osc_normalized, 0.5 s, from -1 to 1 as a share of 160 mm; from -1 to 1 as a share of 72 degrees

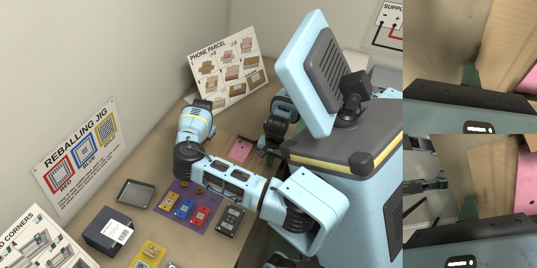R 324 -11 19, -3 -1 -100, 94 33 -3, 0. L 590 122 12, 3 1 -100, -94 -33 -4, 0. Base. Camera -82 732 1017, 51 -47 -72, -67 -74 0

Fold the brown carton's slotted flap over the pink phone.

[0.017, 0.012, -0.052, 0.000, 0.000, 0.000, 1.00, 0.000, 0.000, 0.000, 0.000, 0.000, 0.000, 0.99, 0.000, 0.000, 0.000]
